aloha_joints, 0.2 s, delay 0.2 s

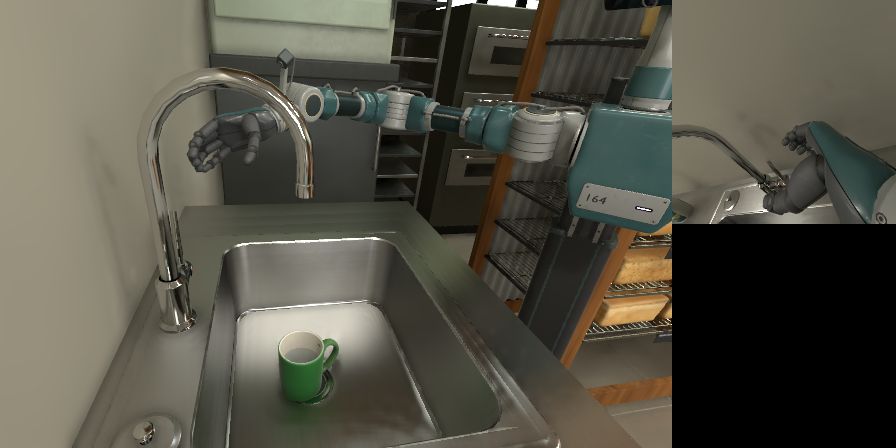R joints 79 95 -73 87 88 -26 77, 573 -573 1127, 78 46 -43, 51 -86 0, 75, tips 15 1 124, 21 91 126, 4 91 125, -13 92 122, -27 91 109. Torso joints 658. Camera 943 -105 1296, -76 -48 -44, -56 83 6
[1.378, 1.662, -1.272, 1.517, 1.533, -0.459, 1.343, 0.78, 0.015, 0.001, 0.124, 0.021, 0.091, 0.126, 0.004, 0.091, 0.125, -0.013, 0.092, 0.122, -0.027, 0.091, 0.109, 0.658]

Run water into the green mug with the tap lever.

done
